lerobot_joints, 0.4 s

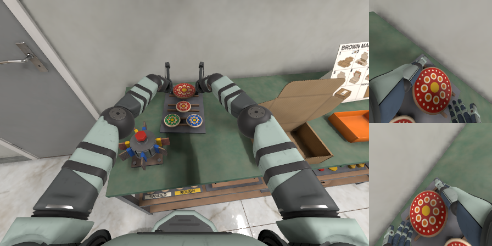R joints 90 1 73 29 33 -5 39, 776 -22 880, 50 79 -35, 49 -59 -64, 25, tips 47 87 62, 22 120 82, 4 129 85, -15 122 82. L joints 89 0 68 25 30 -10 38, 778 23 877, 45 -81 -37, -53 -58 62, 25, tips 47 -87 63, 22 -121 81, 3 -129 85, -12 -122 82. Torso joints 649. Base. Head 0 52. Camera 131 -1 1375, 61 0 -79, 0 -100 0
{"right_j1.pos": 89.7, "right_j2.pos": 1.2, "right_j3.pos": 72.6, "right_j4.pos": 28.9, "right_j5.pos": 32.8, "right_j6.pos": -4.6, "right_j7.pos": 39.3, "right_grip.pos": 30, "right_thumb_x.pos": 47.0, "right_thumb_y.pos": 87.5, "right_thumb_z.pos": 62.1, "right_index_x.pos": 22.3, "right_index_y.pos": 120.4, "right_index_z.pos": 81.5, "right_middle_x.pos": 3.8, "right_middle_y.pos": 128.9, "right_middle_z.pos": 85.4, "right_ring_x.pos": -14.5, "right_ring_y.pos": 121.7, "right_ring_z.pos": 81.8, "left_j1.pos": 89.3, "left_j2.pos": -0.4, "left_j3.pos": 67.9, "left_j4.pos": 24.8, "left_j5.pos": 30.1, "left_j6.pos": -10.4, "left_j7.pos": 38.4, "left_grip.pos": 31, "left_thumb_x.pos": 46.7, "left_thumb_y.pos": -87.0, "left_thumb_z.pos": 62.5, "left_index_x.pos": 22.3, "left_index_y.pos": -120.5, "left_index_z.pos": 81.5, "left_middle_x.pos": 3.2, "left_middle_y.pos": -129.2, "left_middle_z.pos": 85.2, "left_ring_x.pos": -12.2, "left_ring_y.pos": -121.9, "left_ring_z.pos": 81.7, "t1.pos": 649.1, "forward.pos": 0.0, "left.pos": 0.0, "turn_left.pos": 0.0, "pan.pos": 0.1, "tilt.pos": 52.1}

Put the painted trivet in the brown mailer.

{"right_j1.pos": 88.7, "right_j2.pos": -5.0, "right_j3.pos": 69.7, "right_j4.pos": 19.4, "right_j5.pos": 32.7, "right_j6.pos": -9.3, "right_j7.pos": 39.4, "right_grip.pos": 30, "right_thumb_x.pos": 47.0, "right_thumb_y.pos": 87.6, "right_thumb_z.pos": 62.0, "right_index_x.pos": 22.6, "right_index_y.pos": 119.9, "right_index_z.pos": 82.3, "right_middle_x.pos": 3.7, "right_middle_y.pos": 128.3, "right_middle_z.pos": 86.0, "right_ring_x.pos": -14.6, "right_ring_y.pos": 121.2, "right_ring_z.pos": 81.5, "left_j1.pos": 89.6, "left_j2.pos": -1.1, "left_j3.pos": 68.7, "left_j4.pos": 25.9, "left_j5.pos": 30.6, "left_j6.pos": -9.0, "left_j7.pos": 39.2, "left_grip.pos": 31, "left_thumb_x.pos": 46.8, "left_thumb_y.pos": -86.9, "left_thumb_z.pos": 62.6, "left_index_x.pos": 22.9, "left_index_y.pos": -120.8, "left_index_z.pos": 81.3, "left_middle_x.pos": 3.3, "left_middle_y.pos": -129.1, "left_middle_z.pos": 85.3, "left_ring_x.pos": -17.8, "left_ring_y.pos": -121.7, "left_ring_z.pos": 81.3, "t1.pos": 648.9, "forward.pos": 0.0, "left.pos": -0.2, "turn_left.pos": 0.0, "pan.pos": 0.1, "tilt.pos": 52.0}
